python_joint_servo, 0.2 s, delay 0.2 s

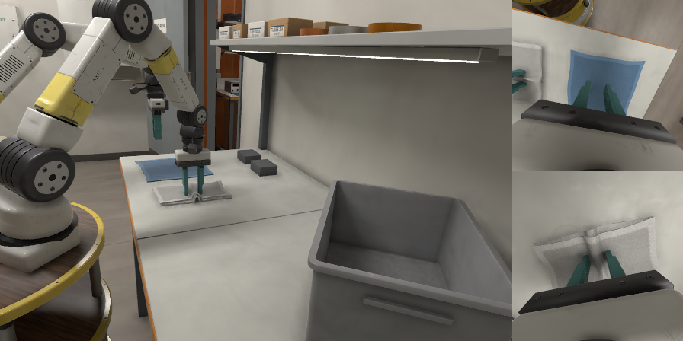R joints 5 28 -10 114 -7 37 -52, 534 -276 18, 0 0 -100, -69 72 0, 36. L joints -14 42 12 71 -17 72 -17, 669 -36 154, 0 0 -100, 72 70 0, 30. Camera -386 -834 473, 89 32 -33, 36 -93 6
right.servo_j([0.092, 0.483, -0.178, 1.985, -0.126, 0.642, -0.914])
right.gripper.move(0.036)
left.servo_j([-0.246, 0.735, 0.205, 1.239, -0.305, 1.254, -0.292])
left.gripper.move(0.030)

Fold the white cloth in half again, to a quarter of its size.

right.servo_j([0.093, 0.446, -0.168, 1.990, -0.115, 0.687, -0.920])
right.gripper.move(0.017)
left.servo_j([-0.246, 0.734, 0.205, 1.241, -0.305, 1.254, -0.292])
